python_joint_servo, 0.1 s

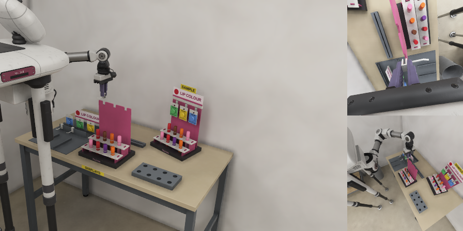R joints -55 108 71 114 66 99 26, 648 -47 336, 1 0 -100, -100 0 -1, 11. Torso joints 674. Base. Camera -721 -1113 948, 84 38 -39, 44 -89 8
arm.servo_j([-0.954, 1.880, 1.246, 1.993, 1.160, 1.720, 0.452])
arm.gripper.move(0.011)
torso.move(0.674)
base.move(0.000, 0.000, 0.000)

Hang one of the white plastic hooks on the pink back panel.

arm.servo_j([-0.953, 1.869, 1.260, 2.011, 1.177, 1.704, 0.442])
arm.gripper.move(0.000)
